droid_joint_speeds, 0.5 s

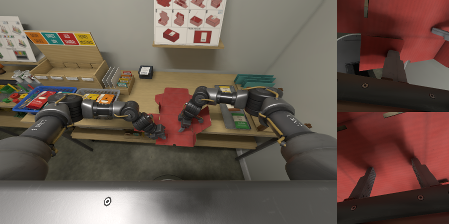R joints 70 20 -97 90 -62 -14 68, 493 -81 867, 2 24 -97, -100 7 0, 70. L joints 67 25 -103 105 -43 -15 -26, 406 29 871, -3 -50 -87, -6 -87 50, 0. Torso joints 847. Base. Head 0 54. Camera 120 1 1533, 59 0 -81, 0 -100 0

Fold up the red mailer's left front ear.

[0.00, 0.00, 0.00, 0.00, 0.00, 0.00, 0.01, 0.36, 0.22, 0.29, 0.10, 0.36, -0.16, 0.11, 0.17, 1.00, 0.000, 0.000, 0.000, 0.000, 0.00, 0.00]
